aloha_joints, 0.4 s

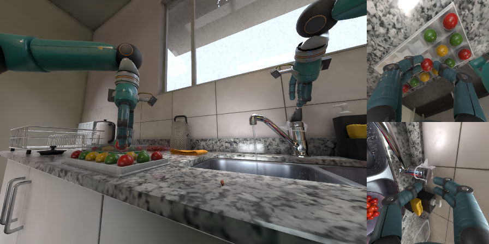R joints 137 59 -81 90 62 -73 68, 717 -111 373, 82 0 -57, 57 -1 82, 21, tips 0 -20 145, 12 19 147, -12 19 147. L joints 136 109 -85 129 -66 96 -79, 367 330 228, 0 0 -100, -63 -78 0, 19, tips 0 18 145, 12 -16 146, -12 -20 147. Torso joints 350. Base. Head 29 -9. Camera 165 42 228, 86 48 15, 49 -87 0
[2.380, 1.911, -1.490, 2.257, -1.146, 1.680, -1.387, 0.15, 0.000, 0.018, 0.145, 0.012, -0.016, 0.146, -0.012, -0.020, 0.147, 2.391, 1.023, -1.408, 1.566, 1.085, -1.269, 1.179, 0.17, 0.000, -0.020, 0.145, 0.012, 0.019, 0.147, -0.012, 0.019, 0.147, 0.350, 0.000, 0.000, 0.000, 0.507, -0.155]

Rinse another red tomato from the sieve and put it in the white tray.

[2.378, 1.913, -1.491, 2.254, -1.148, 1.682, -1.389, 0.04, 0.000, 0.014, 0.144, 0.012, -0.015, 0.146, -0.012, -0.014, 0.145, 2.392, 1.023, -1.408, 1.566, 1.085, -1.270, 1.179, 0.17, 0.000, -0.020, 0.145, 0.012, 0.018, 0.146, -0.012, 0.018, 0.146, 0.350, 0.000, 0.000, 0.000, 0.507, -0.155]
